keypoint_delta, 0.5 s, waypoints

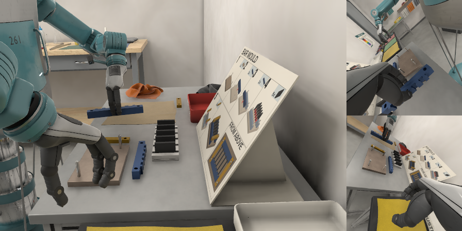R -150 256 399, 0 100 0, 64 0 77, 51, tips 15 14 124, 21 80 125, 4 80 125. L -191 297 892, 0 100 0, -17 0 99, 13, tips 16 -34 123, 21 -62 125, 4 -62 125. Base. Camera 383, -1 34 94, 100 3 0

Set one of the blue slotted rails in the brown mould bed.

R500500500497500496502500503t500500500i500500500m500500500 L513497420490500482507500518t502478491i499515494m500508496
